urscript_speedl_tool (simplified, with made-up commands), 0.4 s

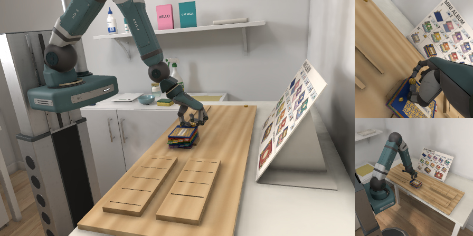R 26 358 962, -5 100 1, 98 5 -21, 8, tips 13 31 106, 24 64 109, 6 45 69. Base. Camera 414, -3 31 95, 100 9 0

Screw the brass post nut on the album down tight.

speedl(in_tool([0.000, 0.000, 0.000, 0.00, 0.00, 0.00]), a=5)
rq_move(255)
set_thumb([0.011, 0.027, -0.008])
set_index([-0.012, -0.031, -0.010])
set_middle([0.000, 0.000, 0.000])
set_base([0.000, 0.000, 0.000])
